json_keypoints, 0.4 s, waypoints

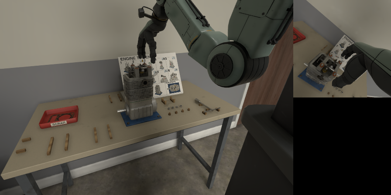R 496 274 1075, -1 1 -100, 87 50 0, 97, tips 20 -2 148, 30 114 150, 8 114 150, -14 48 80. Base. Camera -214 221 1218, 89 7 -45, 8 -100 -1
{"arm": {"points": [496.9, 273.2, 1195.1, 445.2, 245.1, 1075.3, 546.1, 303.6, 1074.9], "thumb": [19.8, -1.8, 148.5], "index": [30.2, 113.7, 149.8], "middle": [8.1, 114.1, 150.0], "ring": [-13.7, 48.3, 79.8]}, "base": [0.0, 0.0, 0.000]}

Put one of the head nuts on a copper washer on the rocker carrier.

{"arm": {"points": [498.1, 273.6, 1224.9, 445.4, 245.9, 1105.5, 546.2, 304.3, 1104.3], "thumb": [20.0, -1.1, 148.5], "index": [30.3, 113.6, 149.8], "middle": [8.1, 114.6, 150.0], "ring": [-13.7, 48.3, 79.9]}}
